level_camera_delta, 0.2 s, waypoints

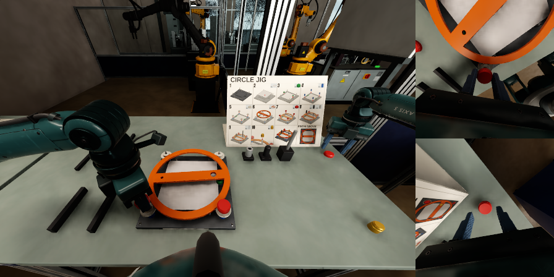R 505 372 416, 1 100 0, 87 -1 -50, 51. L -158 319 172, 0 100 0, 64 0 -77, 33. Base. Head 0 38. Camera 1264, 0 62 79, 100 0 0

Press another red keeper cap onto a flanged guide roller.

R500500500500500500500 L500500500500500500467 B500500499
